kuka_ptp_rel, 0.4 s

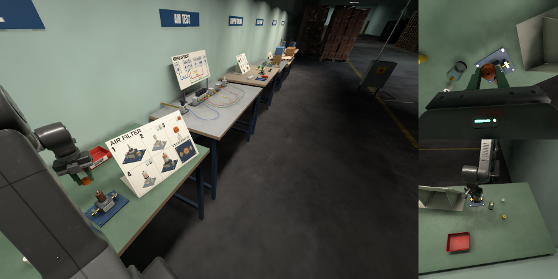R joints 2 36 80 0 64 -165, 569 -86 151, -1 0 -100, -30 -95 0, 32. Torso joints 479. Base. Camera -112 -68 677, 51 -63 -58, -77 -63 0

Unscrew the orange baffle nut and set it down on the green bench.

PTP_REL {A1 -0.16, A2 1.23, A3 -1.32, A4 -0.01, A5 0.11, A6 0.31}
GRIP(0.3)
